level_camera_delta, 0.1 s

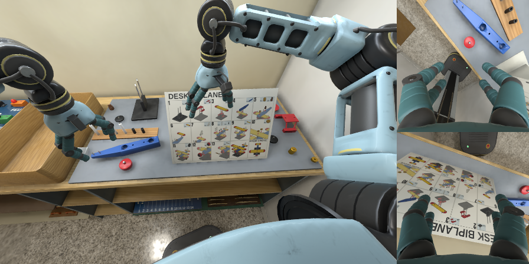R 36 290 347, 0 100 0, -94 0 -35, 112, tips 19 -66 131, 19 66 131, -19 66 131, -19 -66 131. L -291 326 226, 0 100 -1, 57 1 82, 67, tips 19 42 131, 19 -41 132, -19 -41 132, -19 41 132. Base. Head -21 50. Camera 573, 0 77 64, 100 0 0

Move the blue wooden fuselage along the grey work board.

R500500500500500500500 L501540542501465501491t500495499i500506499m500506499r500494499
